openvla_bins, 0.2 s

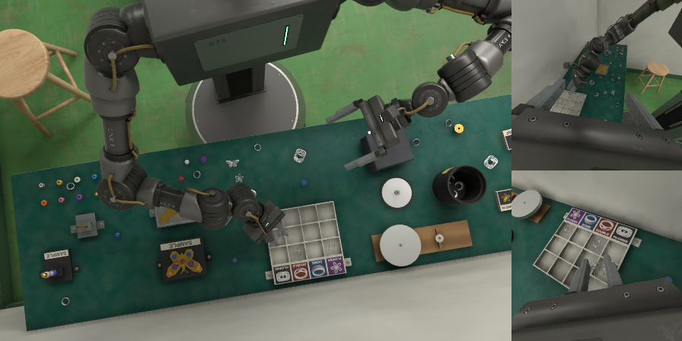R 70 191 1251, 50 53 68, -68 73 -8, 26. L 196 -65 1001, -82 41 40, -30 -90 32, 110. Base. Camera 1354, 0 -11 -99

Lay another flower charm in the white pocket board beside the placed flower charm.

166 124 130 128 128 119 49 128 128 128 128 128 128 255 128 128 128
